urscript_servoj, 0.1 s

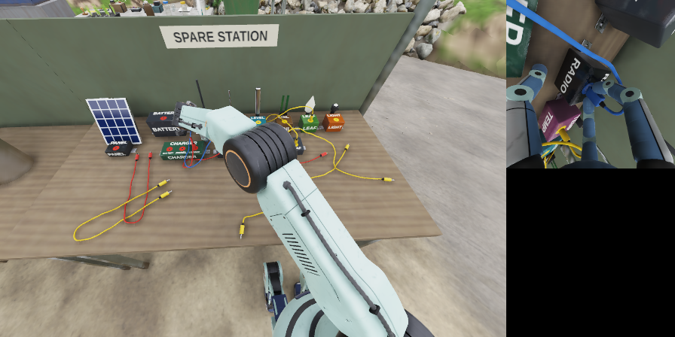R joints -37 49 55 -57 37 71, 689 397 75, 73 2 -68, 68 0 73, 54, tips 0 -78 147, 16 3 145, -11 2 142. Torso joints 141. Base. Head -3 54. Camera 55 206 582, 58 -3 -81, -5 -100 0
servoj([-0.6470, 0.8604, 0.9617, -0.9863, 0.6462, 1.2472])
rq_move(158)
set_thumb([0.000, -0.078, 0.147])
set_index([0.016, 0.003, 0.145])
set_middle([-0.011, 0.002, 0.142])
set_torso([0.141])
set_base([0.000, 0.000, 0.0000])
set_head([-0.0502, 0.9493])

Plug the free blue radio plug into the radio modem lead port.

servoj([-0.6414, 0.8792, 0.9469, -0.9758, 0.6483, 1.2358])
rq_move(184)
set_index([-0.005, -0.003, 0.134])
set_middle([0.008, -0.004, 0.131])
set_head([-0.0517, 0.9469])
